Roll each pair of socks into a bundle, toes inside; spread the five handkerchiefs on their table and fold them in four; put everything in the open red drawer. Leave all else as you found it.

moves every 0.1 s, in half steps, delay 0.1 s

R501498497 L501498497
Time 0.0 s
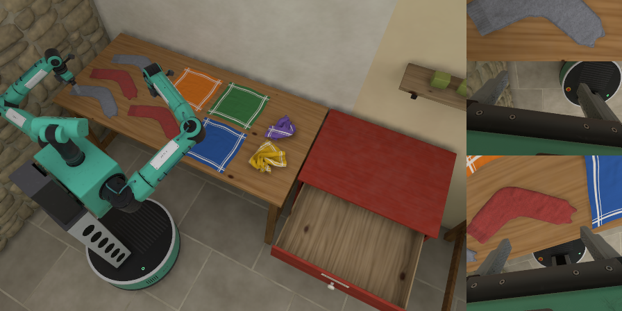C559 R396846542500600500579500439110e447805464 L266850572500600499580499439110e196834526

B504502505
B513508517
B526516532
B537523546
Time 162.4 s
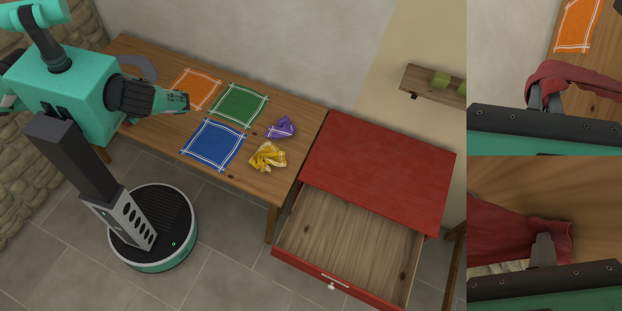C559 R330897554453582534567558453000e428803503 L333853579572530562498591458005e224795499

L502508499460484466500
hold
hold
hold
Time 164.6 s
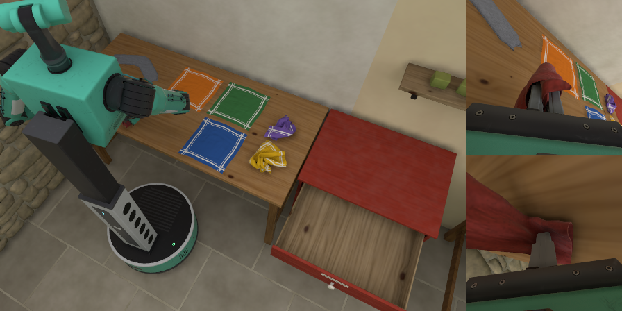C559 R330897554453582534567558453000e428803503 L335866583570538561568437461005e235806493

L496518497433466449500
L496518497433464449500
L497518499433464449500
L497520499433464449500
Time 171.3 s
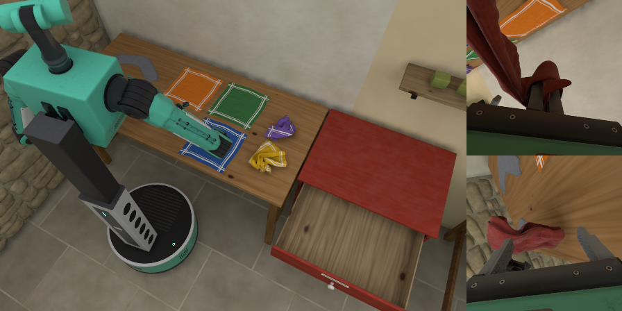C559 R389864547444558560539582458100e475804446 L361856566574523563456446572005e253816474

L496500500
hold
hold
hold
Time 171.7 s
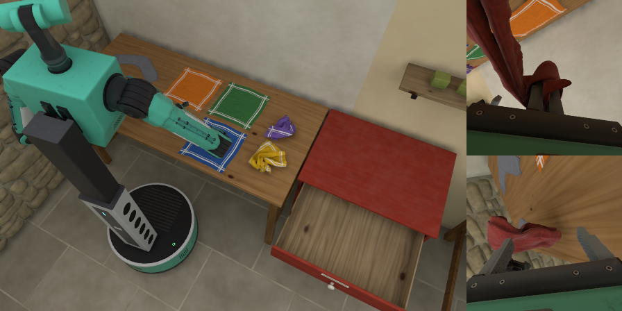C559 R389864547444558560539582458100e475803446 L360856567574523563456446572005e253816474

hold
hold
hold
R499498498
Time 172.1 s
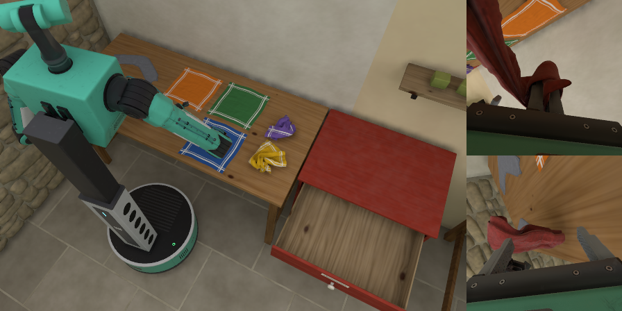C559 R389864547444558560539582458100e475803446 L361856567574523563456446572005e253816474

hold
hold
hold
hold
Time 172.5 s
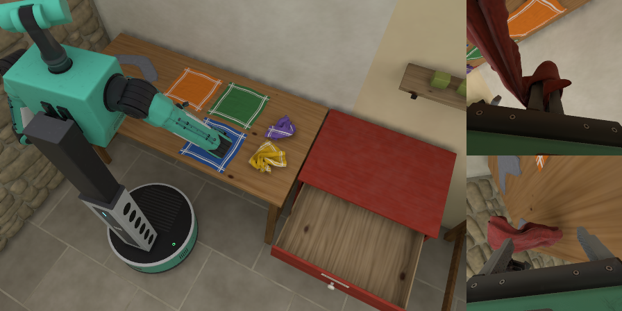C559 R389864547444558560539582458100e475803446 L361856567574523563456446572005e253816474

hold
hold
hold
hold
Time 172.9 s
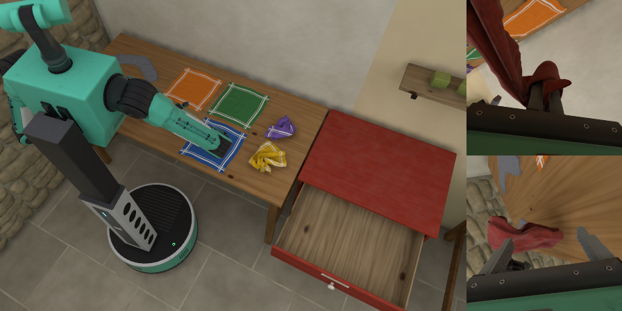C559 R389864547444558560539582458100e475803446 L360856567574523563456446572005e253816474

hold
hold
hold
hold
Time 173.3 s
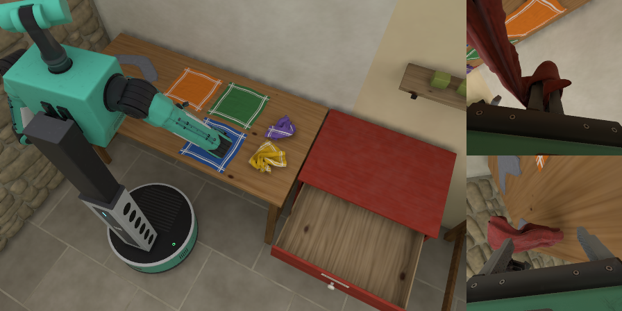C559 R389864547444558560539582458100e475803446 L360856567574523563456446572005e253816474

hold
hold
hold
hold
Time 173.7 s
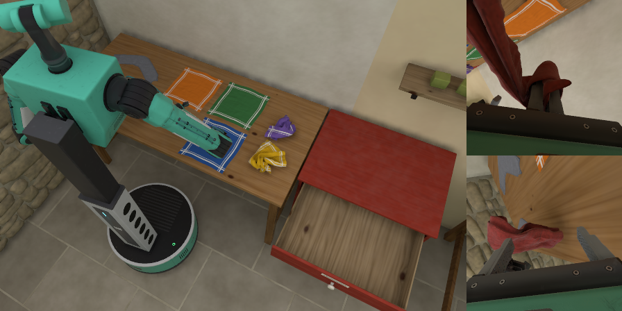C559 R389864547444558560539582458100e475803446 L360856567574523563456446572005e253816474

hold
hold
hold
hold
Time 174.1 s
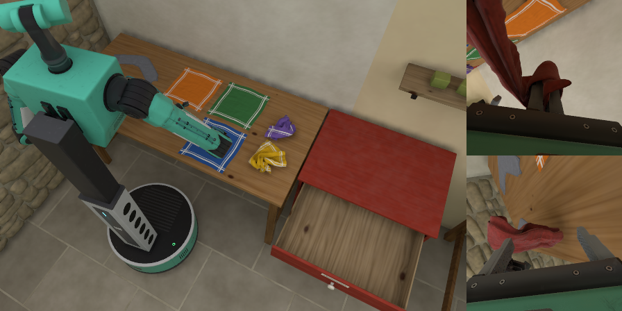C559 R389864547444558560539582458100e475803446 L361856567574523563456446572005e253816474

hold
hold
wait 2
L496522493498500501500
L494546488496500505500
